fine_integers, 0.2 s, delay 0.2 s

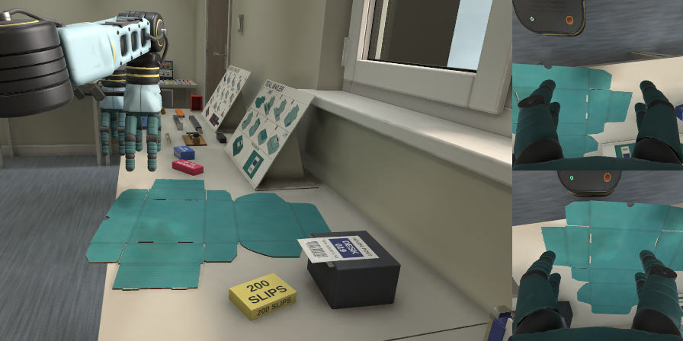R 443 55 179, 0 0 -100, 0 100 0, 112, tips 19 -66 131, 19 66 131, -19 66 131, -19 -66 131. L 360 274 147, -1 7 -100, -1 100 7, 112, tips 19 66 131, 19 -66 131, -19 -66 131, -19 66 131. Base. Camera 522 -697 397, 17 93 -31, 99 -16 6
44333,5512,17875,-11,-31386,69,11170,1860,-6586,13115,1857,6568,13122,-1857,6569,13122,-1857,-6571,13121,35986,27411,14741,95,-31342,-1030,11170,1859,6607,13106,1857,-6603,13107,-1857,-6602,13108,-1857,6609,13104,0,0,0

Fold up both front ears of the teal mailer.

44231,5371,17956,-16,-31396,27,11170,1860,-6583,13117,1857,6567,13123,-1857,6567,13122,-1857,-6567,13123,35864,27278,14831,92,-31348,-1066,11170,1859,6605,13107,1857,-6613,13102,-1857,-6613,13102,-1857,6606,13105,1628,3073,803
